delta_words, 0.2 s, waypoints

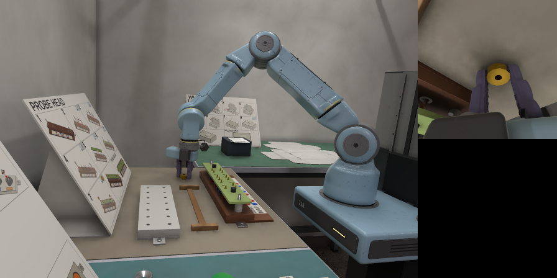R -51 290 914, 0 100 0, -94 0 34, 26. Base. Camera 306, 1 17 98, 100 -7 0

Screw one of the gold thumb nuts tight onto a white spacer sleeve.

R up 2 close 26 B500500500
